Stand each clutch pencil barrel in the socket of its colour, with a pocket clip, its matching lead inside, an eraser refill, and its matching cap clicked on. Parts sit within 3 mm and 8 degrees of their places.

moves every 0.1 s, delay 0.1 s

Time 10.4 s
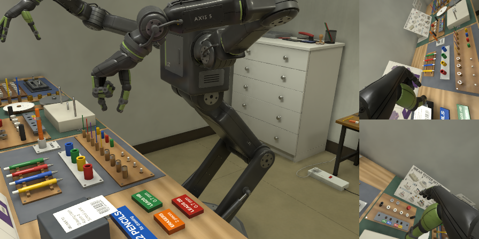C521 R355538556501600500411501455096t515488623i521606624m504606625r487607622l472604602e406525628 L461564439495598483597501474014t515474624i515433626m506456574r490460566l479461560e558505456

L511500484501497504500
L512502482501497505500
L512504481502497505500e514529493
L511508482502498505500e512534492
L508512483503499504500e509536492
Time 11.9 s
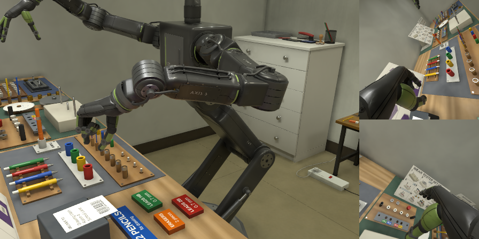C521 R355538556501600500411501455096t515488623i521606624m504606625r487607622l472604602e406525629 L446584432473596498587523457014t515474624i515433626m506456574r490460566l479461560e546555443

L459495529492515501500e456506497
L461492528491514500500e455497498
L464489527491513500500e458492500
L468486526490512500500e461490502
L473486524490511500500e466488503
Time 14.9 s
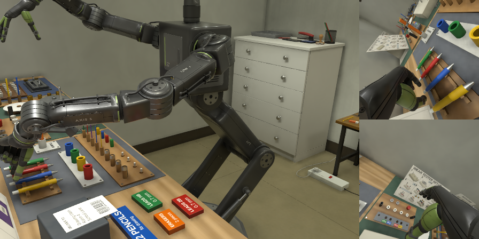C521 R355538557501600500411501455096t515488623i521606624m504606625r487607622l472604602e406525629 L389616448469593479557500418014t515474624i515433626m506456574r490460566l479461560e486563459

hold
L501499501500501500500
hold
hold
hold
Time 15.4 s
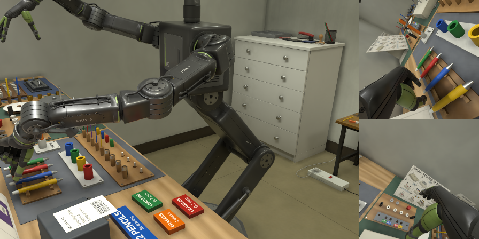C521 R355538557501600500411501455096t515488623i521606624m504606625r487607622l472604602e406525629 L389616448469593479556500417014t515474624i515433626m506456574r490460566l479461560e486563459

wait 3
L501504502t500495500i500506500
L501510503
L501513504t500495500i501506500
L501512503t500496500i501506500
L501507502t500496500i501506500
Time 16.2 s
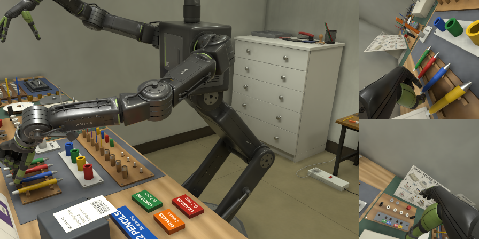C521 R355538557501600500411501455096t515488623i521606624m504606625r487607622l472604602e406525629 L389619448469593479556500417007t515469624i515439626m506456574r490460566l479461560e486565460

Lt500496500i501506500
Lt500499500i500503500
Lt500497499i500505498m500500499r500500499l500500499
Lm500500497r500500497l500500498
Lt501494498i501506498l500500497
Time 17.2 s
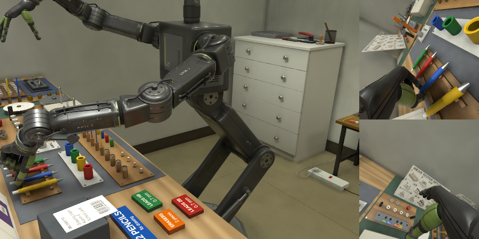C521 R355538557501600500411501455096t515488623i521606624m504606625r487607622l472604602e406525629 L389621449469593479556500417001t515466624i516444626m506456570r490460562l478461557e486566460

L510468506
L512459507
L512452508e513479486
L509451510500500500500e509477490
L505452513499500501500e507478493
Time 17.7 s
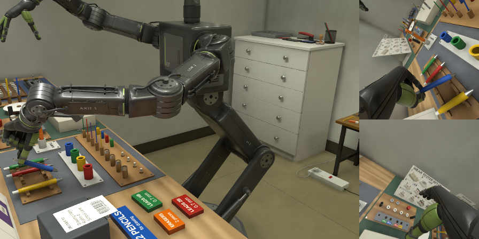C521 R355538557501600500411501455096t515488623i521606624m504606625r487607622l472604602e406525629 L393603452469593479557500418001t515466624i516444626m506456570r490460562l478461557e493559453

L499468522495500507500e508491494
L496484531492499512500e511501494
L493493538490500514500e509503496
L492494539490500515500
L493495539490500515500
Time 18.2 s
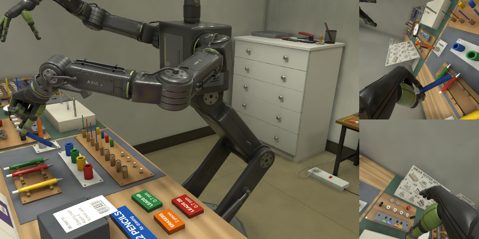C521 R355538556501600500411501455096t515488623i521606624m504606625r487607622l472604602e406524629 L391589464456584469557500418001t515466624i516444626m506456570r490460562l478461557e499554449

L497495538491500515500
L507496537493500511500
L518496534496500507500
L526497529t500496499i501506498m500500499r500499499l500499499
L529498523
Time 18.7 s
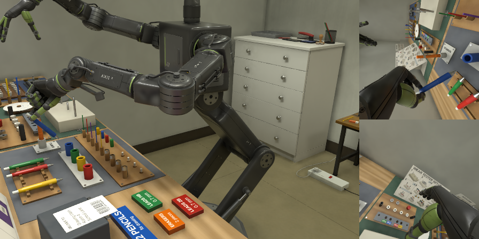C521 R355538557501600500411501455096t515488623i521606624m504606625r487607622l472604602e406525629 L392586484439567458557500418001t515466624i516444626m506456570r490460562l478461557e501558449

L524499515
L516499510
L508500505
hold
L501499500
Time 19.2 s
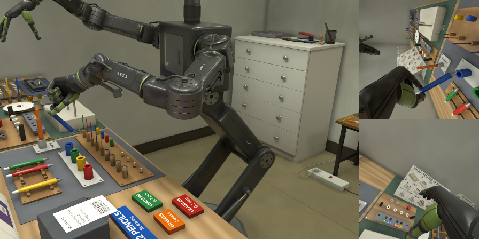C521 R355538557501600500411501455096t515488623i521606624m504606625r487607622l472604602e406525629 L402585492438567458557501418001t515466624i516444626m506456569r490459561l478460556e505560447

hold
hold
hold
L497503499
L493507497
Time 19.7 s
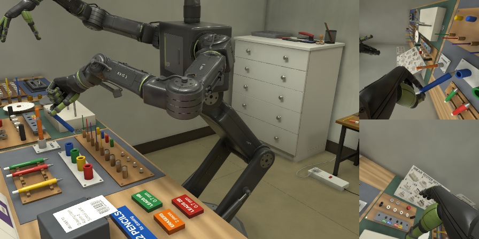C521 R355538557501600500411501455096t515488623i521606624m504606625r487607622l472604602e406525629 L402586492438567458557501418001t515466624i516444626m506456569r490459561l478460556e505560447

L489513496
L488516496
L495515499
L504509503
L513501508
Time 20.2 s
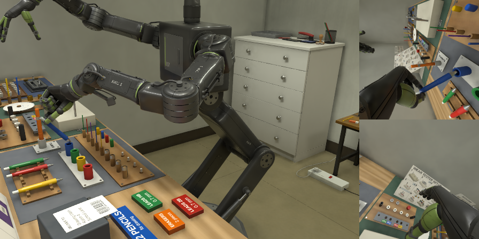C521 R355538557501600500411501455096t515488623i521606624m504606625r487607622l472604602e406525629 L397593491439567458557500418001t515466624i516444626m506456569r490459561l478460556e503563449

L519495512
L521496513
L522499513
L520503512
L517507511t505495500
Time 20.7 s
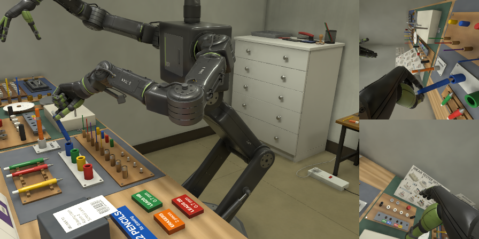C521 R355538557501600500411501455096t515488623i521606624m504606625r487607622l472604602e406525629 L405591496438566458557501418002t512467624i516444626m506456569r490459561l478460556e507564448

L510507507
L505509503
L502510501
L501508500
L501505500
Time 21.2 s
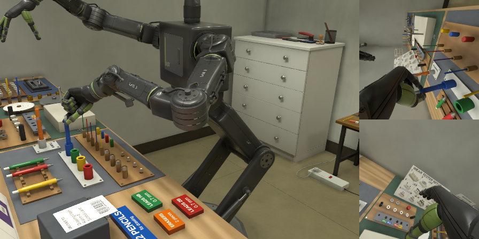C521 R355538557501600500411501455096t515488623i521606624m504606625r487607622l472604602e406525629 L410596499438567458557501418002t516467625i516444626m506456569r490459561l478460556e509567448

hold
hold
Lt500495498i501505499
hold
hold
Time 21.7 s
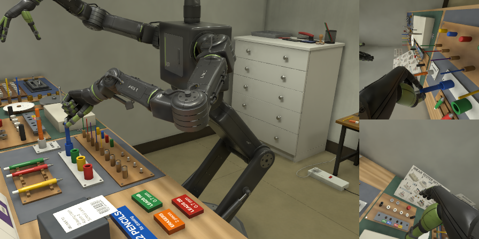C521 R355538557501600500411501455096t515488623i521606624m504606625r487607622l472604602e406525629 L410598499438567458557501418002t516467625i516444626m506456569r490459561l478460556e509568448

hold
hold
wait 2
L501498500t500497499i500503499
L501497500t500500501i500501500
L501492500t500502500i500498500e498493499
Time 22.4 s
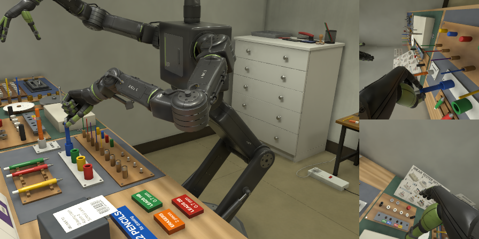C521 R355538557501600500411501455096t515488623i521606624m504606625r487607622l472604602e406525629 L410597499438567458557501418002t516467624i516444626m506456569r490459561l478460556e509568448

L500488499t500504500i500496500
L492490493501500498500t500510499i499487499m500500501r500500501l500500501
L483495486503500495500t500507499i499489499m500500502r500500502l500501502
L473506478505500492500t499502500i499493500m500500502l501501503
L466517472507500490500i500499500m500500502r500500502
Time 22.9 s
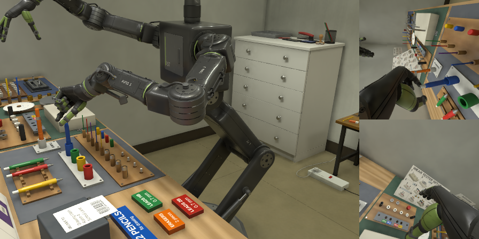C521 R355538557501600500411501455096t515488623i521606624m504606625r487607622l472604602e406524629 L405594495442571460557500418016t515475624i515433625m506456571r490459563l478460557e507563448

L463522469507500490500m500500502r500500502
L463522470507500490500m500500502l500500501
L463522470507500490500m500500502r500501501
L464521470507500490500r500501501
L469519474506500492500
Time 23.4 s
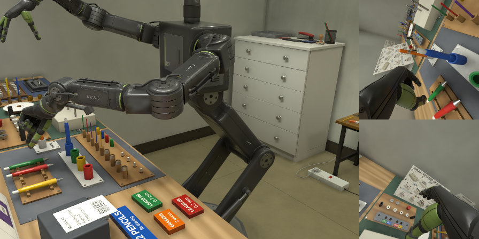C521 R355538557501600500411501455096t515488623i521606624m504606625r487607622l472604602e406524629 L385607478458586470557500418014t515474625i515432626m506457573r490459565l479461559e493562454

L474516478506500493500
L482515485504500495500
L491513492
L498510496500500499500
L501504498
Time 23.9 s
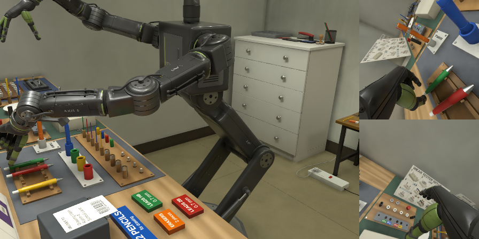C521 R355538557501600500411501455096t515488623i521606624m504606625r487607622l472604602e406524629 L375616470466591477557500418014t515474625i515432626m507457574r491460566l479461559e477564467

hold
hold
hold
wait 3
L502503500t500494500i500505500
L502507500
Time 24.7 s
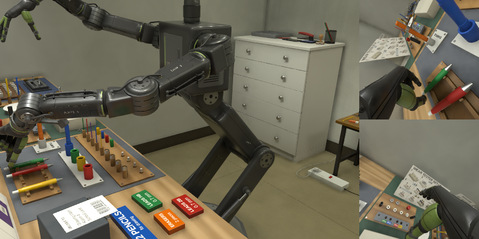C521 R355538557501600500411501455096t515488623i521606624m504606625r487607622l472604602e406524629 L375617469466591477557500418014t515474625i515432626m507457574r491460566l479461559e476564468

L501510501t500495500i500506500
L501509501t500495500i500506500
L502505501t500495500i500506500
Lt500495500i500506500
Lt500499500i501506500
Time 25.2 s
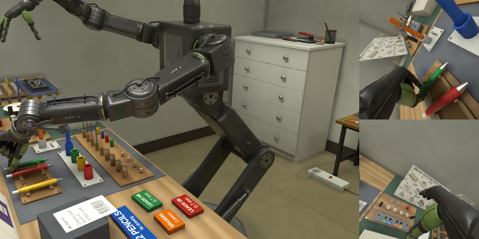C521 R355538557501600500411501455096t515488623i521606624m504606625r487607622l472604602e406524629 L375622469467591477557500418002t515466625i516441626m506456574r491460566l479461559e476567470

Lt501496499i501505499
Lt501495498i501505498m500500498r500500498l500500498
Li501503498m500500497
Lm500500497r500500497l500500498
L501498501m500500498r499499498l500500498
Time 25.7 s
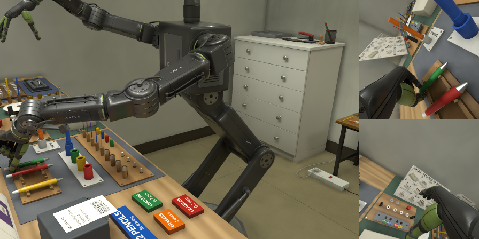C521 R355538557501600500411501455096t515488623i521606624m504606625r487607622l472604602e406524629 L375622469466591477557500418001t515465625i516443626m507456572r491460564l479461558e476567469

L502493501
L503485501
L506474503
L510465506e512483483
L513456507
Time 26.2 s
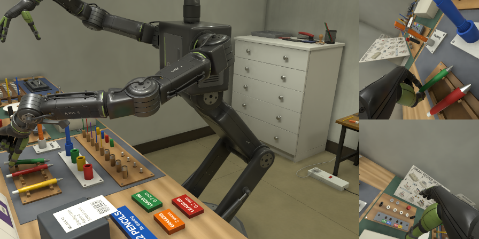C521 R355538557501600500411501455096t515488623i521606624m504606625r487607622l472604602e406524629 L375616470466591477557500418001t515465624i516443626m507456570r490459562l478461556e478565467

L514451507500500501500
L513451505499500502500
L514456502497500504500
L517471499494500509500
L522485496491500513500
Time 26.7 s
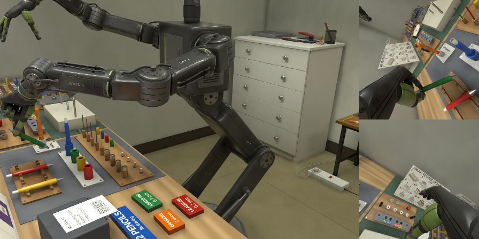C521 R355538557501600500411501455096t515488623i521606624m504606625r487607622l472604602e406524629 L382592473463590475557500418001t515465624i516443626m507456570r490459562l478461556e486554457

L524493494490500515500e538500478
L525494495489500516500e538501481
L528495501491500513500
L531496509493500510500
L534496516496500506500
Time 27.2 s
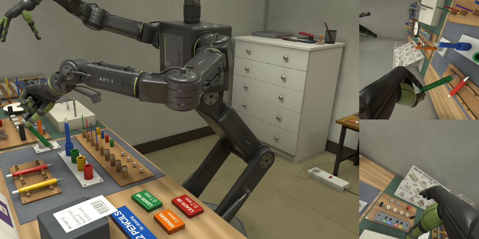C521 R355538556501600500411501455096t515488623i521606624m504606625r487607622l472604602e406524629 L394586470442571460557500418000t515465624i516443626m507456570r490459562l478461556e506554446

L534497520
L526498517
L517500512
L508499506
L503499502
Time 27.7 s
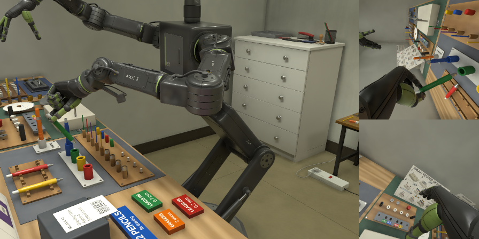C521 R355538557501600500411501455096t515488623i521606624m504606625r487607622l472604602e406525629 L408585479438567458557501418000t515465624i516443626m507456570r490459562l478461556e517556443

hold
hold
hold
L499504501
L497510501
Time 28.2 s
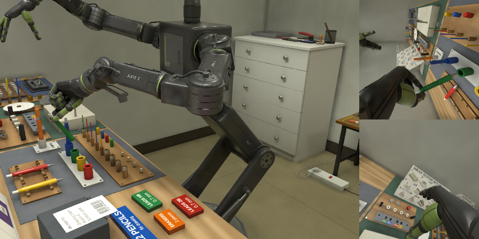C521 R355538556501600500411501455096t515488623i521606624m504606625r487607622l472604602e406525629 L409585479439567458557500418000t515465624i516443626m507456570r490459562l478461556e517556443

L497515502
L499515502
L506510505
L514504508
L519499511
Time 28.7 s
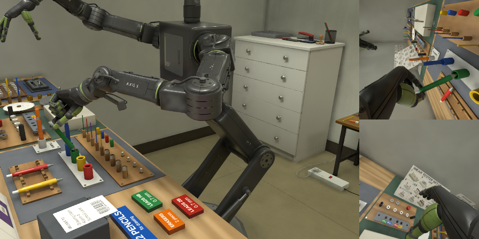C521 R355538556501600500411501455096t515488623i521606624m504606625r487607622l472604602e406525629 L408592480439567458557500418000t515465624i516443626m507456570r490459562l478461556e517559444

L520498512
L519499511
L516503510
L510507506
L504510502
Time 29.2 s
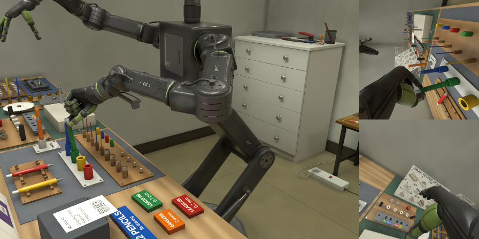C521 R355538557501600500411501455096t515488623i521606624m504606625r487607622l472604602e406525629 L418593486439567458557501418001t515465624i516442626m507456570r490459562l478461556e523560443

L502511501
L501509501
hold
hold
L501500500
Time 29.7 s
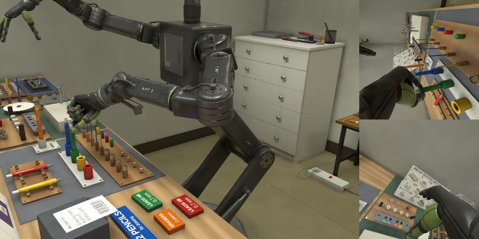C521 R355538556501600500411501455096t515488623i521606624m504606625r487607622l472604602e406525629 L419597486439567458557501418000t515465624i516442626m507456570r490459562l478461556e524563444

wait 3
Lt501498500i500502500
L501498500t501500500i500501500
L501493500t500502500i500498500
L500487500t500504500i500496500
L498479495t499509499i499490499m500500501r500500501l500500501
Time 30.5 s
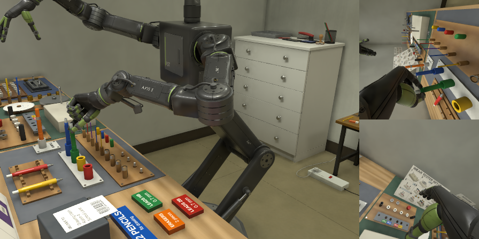C521 R355538556501600500411501455096t515488623i521606624m504606625r487607622l472604602e406525629 L419596486439567458557501418003t515466625i516441626m507456570r490459562l478461556e524562444

L495477488t500507500m500500502r500500502l500500502
L488491475503500496500i499495500
L483509465506500491500m500500502r500500502l501500502
L480519458507500490500m500500502r500500502
L479522458507501491500
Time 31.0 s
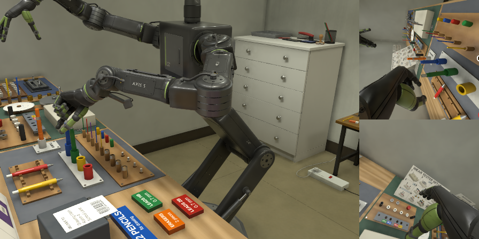C521 R355538557501600500411501455096t515488623i521606624m504606625r487607622l472604602e406525629 L413593473445574462557500418015t515474624i515432626m507456573r490459564l478461558e522557443

L479524458506501491500l500500501
L479523458506500491500r500501501
L480523457506500491500
L480523458506500491500
L482521462505500492500
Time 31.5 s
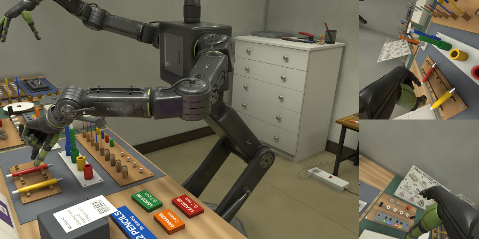C521 R355538556501600500411501455096t515488623i521606624m504606625r487607622l472604602e406525629 L402607450459587472557500418015t515474624i515432626m507456574r490460566l478461560e510560446

L485518469504500494500
L491515479502500496500
L497513490
L501508497
L502502499500499500500
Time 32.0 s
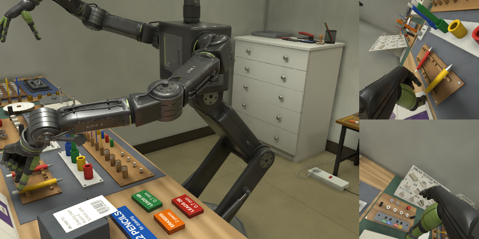C521 R355538557501600500411501455096t515488623i521606624m504606625r487607622l472604602e406525629 L396617438466591477556500417015t515474624i515432626m507456574r490460566l478461560e493563454

hold
hold
L500499501
hold
hold
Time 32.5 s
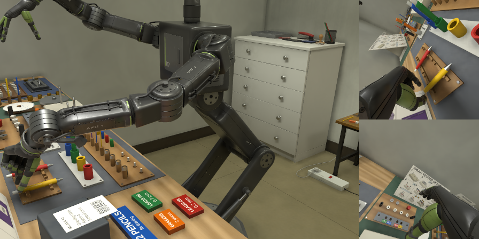C521 R355538557501600500411501455096t515488623i521606624m504606625r487607622l472604602e406524629 L396617438466591477557501418015t515474624i515432626m507456574r490460566l478461560e493564454

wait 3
L501503501t500495500i500507500
L501507501
L501509502t500495500i501507500
L502507501t500495500i501507500
L502504501t500495500i501507500
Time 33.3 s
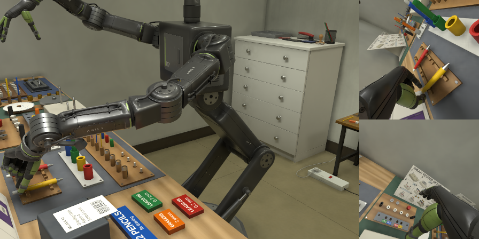C521 R355538556501600500411501455096t515488623i521606624m504606625r487607622l472604602e406525629 L396620438466591477557501418007t515469625i515439626m507456574r490460566l478461560e492565455

Lt500495500i501507500
Lt500499500i500504499
Lt501496499i501506498m500500499r500499498l501500499
Lt501496498m500500497r500500497l501500498
Ll501500497
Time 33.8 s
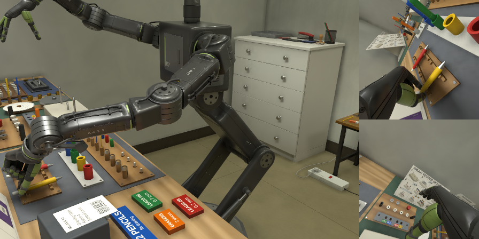C521 R355538557501600500411501455096t515488623i521606624m504606625r487607622l472604602e406525629 L396621438466591477557501418002t515467625i516444626m507456574r490460566l478461559e492565455

Lm500500497r500500497
Le498496500
L501493501
L502486501
L506475504
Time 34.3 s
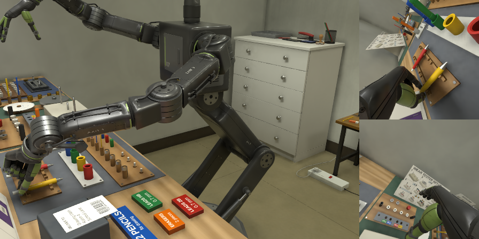C521 R355538557501600500411501455096t515488623i521606624m504606625r487607622l472604602e406525629 L396621438466591477557500418001t515466624i516444626m507456570r490460562l479461556e493564455

L511465507
L513456508
L512451509
L510450510499500502500e514479490
L508456511497500504500e515480491
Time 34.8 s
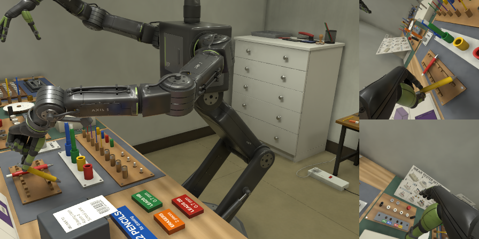C521 R355538556501600500411501455096t515488623i521606624m504606625r487607622l472604602e406525629 L401602441466591477557501418001t515467624i516444626m507456570r490460562l479461556e501557448

L505471516494500509500
L504486521491500513500
L505494524489500515500
L505494525489500516500
L510495526491500514500
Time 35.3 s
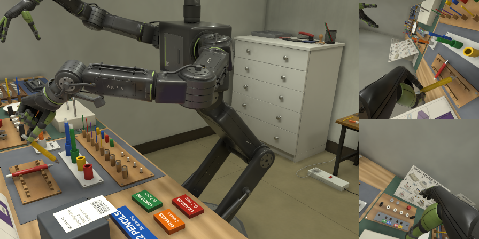C521 R355538556501600500411501455096t515488623i521606624m504606625r487607622l472604602e406524629 L403588450451580465557500418001t515467624i516444626m507456570r490460562l479461556e514552444

L517496527493500511500
L526496526496500506500
L531498525
L526498519
L517499512
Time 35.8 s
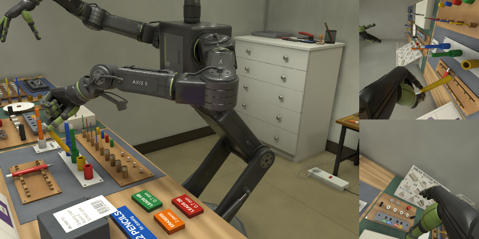C521 R355538557501600500411501455096t515488623i521606624m504606625r487607622l472604602e406524629 L412586463439566457557500418001t515467624i516444626m507456570r490460562l479461556e527553442

L508499506
hold
hold
hold
hold
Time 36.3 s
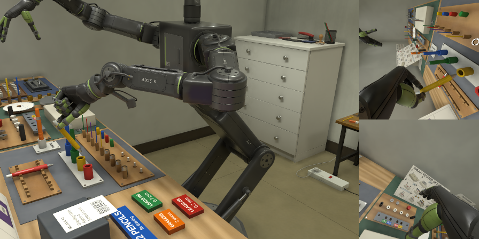C521 R355538556501600500411501455096t515488623i521606624m504606625r487607622l472604602e406524629 L417586467439567458557500418001t515467624i516444626m507456570r490460562l479461556e530552441

L501505502
L500512504
L501515505
L505513505
L513506508
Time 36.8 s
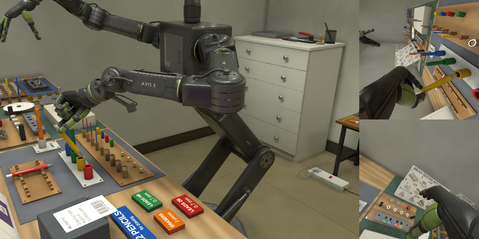C521 R355538556501600500411501455096t515488623i521606624m504606625r487607622l472604602e406525629 L417590468439567458557500418001t515467624i516444626m507456570r490460562l479461556e530554442

L520499512
L522498514
L520502513
L513507509
L506511504
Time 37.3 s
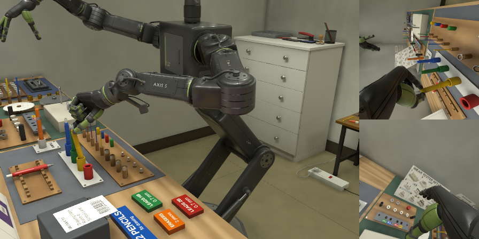C521 R355538557501600500411501455096t515488623i521606624m504606625r487607622l472604602e406524629 L426592473439567458557500418001t515467624i516444626m507456570r490460562l479461556e537555442

L502512502
L501510501
L500505501
hold
hold
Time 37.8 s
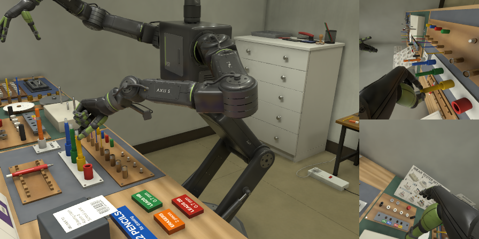C521 R355538556501600500411501455096t515488623i521606624m504606625r487607622l472604602e406525629 L427597474439567458557500418001t515466624i516444626m507456570r490460562l479461556e538557442

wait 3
L501499501t500498500i500502499
L501498501t501500500i501500500
L501493501t500502500i500498500
L500487500t500504500i499496500
L496479499t500510500i499487499m500500501r500500501l500500501
